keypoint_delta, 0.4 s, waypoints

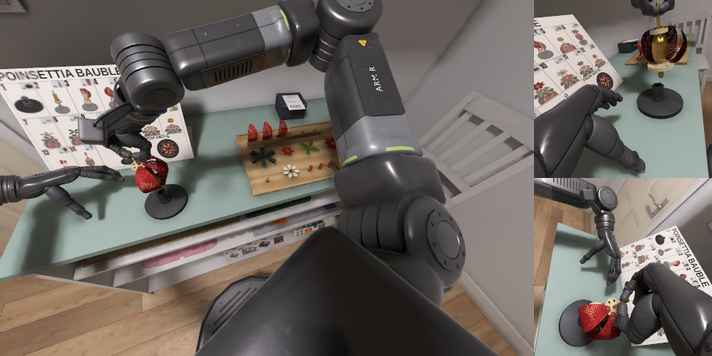R -272 309 271, -8 100 2, -98 -8 20, 0, tips 18 36 106, 19 52 108, 7 45 65, -10 41 58, -21 41 53. L -413 446 249, 54 84 -1, -46 29 -84, 96, tips 15 12 123, 21 -106 124, 4 -106 125, -13 -107 122, -28 -104 102. Base. Head -43 49. Camera 1307, 6 80 60, 100 -7 0

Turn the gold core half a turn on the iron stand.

R500499503497500499496499486t500503499i500497498m500500500r500500500l500500500 L500500500500500500500500500 B500500500
